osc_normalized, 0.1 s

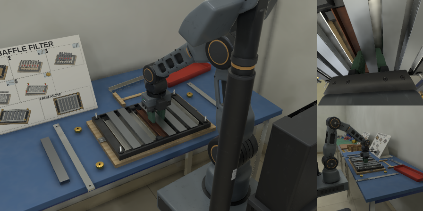R 400 40 28, -1 0 -100, -9 -100 0, 29. Base. Camera -434 637 766, 67 -49 -56, -58 -81 1

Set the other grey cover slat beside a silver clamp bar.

[0.000, 0.001, 0.069, 0.000, 0.000, 0.000, 0.99, 0.000, 0.000, 0.000]
